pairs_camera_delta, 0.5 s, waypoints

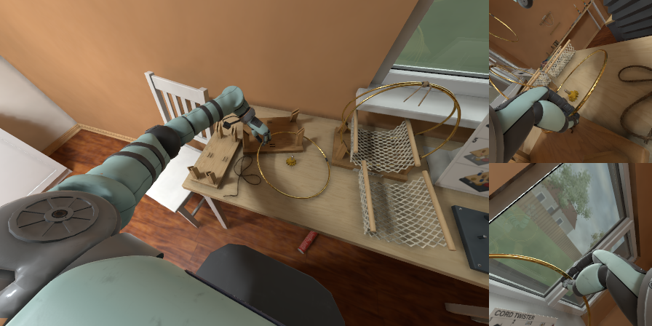R 549 -220 97, 50 8 86, 56 -79 -25, 0, tips 11 39 103, 18 42 105, 3 40 104. L 72 -81 695, 18 58 79, -87 -29 41, 0, tips 12 -39 103, 17 -44 105, 3 -43 104. Base. Head 24 49. Camera 1353, -5 -56 -82

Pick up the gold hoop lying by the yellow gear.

R: position x=+0 y=+0 z=-1 thumb thumb_x=+3 thumb_y=+11 thumb_z=-5 index index_x=-1 index_y=-8 index_z=-3 middle middle_x=+1 middle_y=-4 middle_z=-2 | L: position x=+4 y=-47 z=-52 rotation rx=-3.7 ry=+3.8 rz=-1.1 thumb thumb_x=+3 thumb_y=-12 thumb_z=-5 index index_x=-1 index_y=+10 index_z=-4 middle middle_x=+0 middle_y=+2 middle_z=-1 | base forward=+0 left=+0 turn_left=+0.0
